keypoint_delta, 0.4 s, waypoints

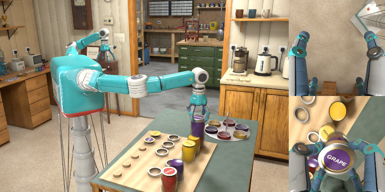R 249 551 1251, 0 100 0, 73 0 -69, 64, tips 0 -38 122, 39 0 122, 0 39 123, -39 0 122. L -322 442 2196, 0 100 0, 44 0 -90, 126, tips 0 73 123, 73 0 123, 0 -73 123, -73 0 123. Base. Camera 1645, -1 33 95, 100 3 0

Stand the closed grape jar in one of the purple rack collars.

R500498502511501489490501509t500528490i460500482m500460482r540500482 L498500500 B513497557
